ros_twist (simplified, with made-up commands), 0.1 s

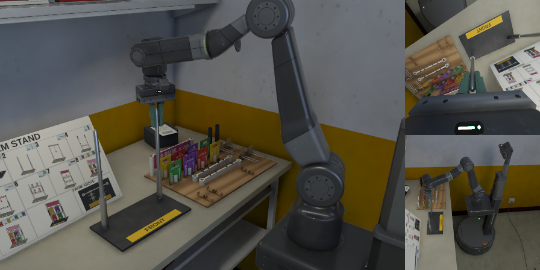R 565 89 286, 0 0 -100, 40 92 0, 12. Base. Camera -225 885 708, 56 -73 -38, -79 -61 1

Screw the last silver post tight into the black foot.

twist: {linear: {x: 0.000, y: 0.000, z: 0.000}, angular: {x: -0.01, y: 0.00, z: -1.87}}
gripper: {position: 0.000}
cmd_vel: {linear: {x: 0.000, y: 0.000}, angular: {z: 0.00}}
